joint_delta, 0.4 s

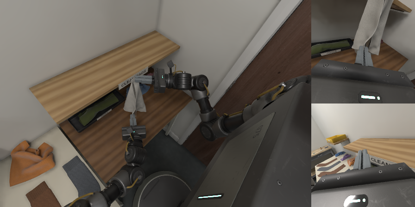R joints 10 4 18 118 -68 -15 36, 544 -151 386, 71 71 0, 71 -71 0, 2. L joints 40 13 -109 89 52 -28 41, 499 -81 185, 77 -61 -17, -62 -78 0, 2. Torso joints 910. Camera 224 172 868, 30 -49 -82, -73 -67 13

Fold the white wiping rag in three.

R490497499461507522453499 L535575486555486533527498
